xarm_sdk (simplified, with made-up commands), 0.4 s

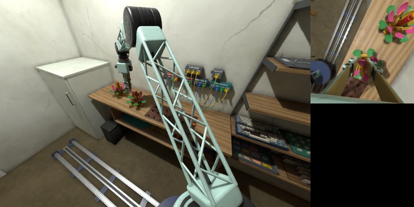R 979 121 210, -1 0 -100, 87 -49 -1, 36. Base. Head -20 37. Camera 62 181 682, 75 -27 -60, -34 -94 0
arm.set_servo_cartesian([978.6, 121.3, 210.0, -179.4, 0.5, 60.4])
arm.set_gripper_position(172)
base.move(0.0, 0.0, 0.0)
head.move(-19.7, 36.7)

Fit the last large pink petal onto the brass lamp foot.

arm.set_servo_cartesian([998.4, 142.2, 166.6, -180.1, -0.7, 69.4])
arm.set_gripper_position(158)
base.move(-0.1, 0.0, 0.0)
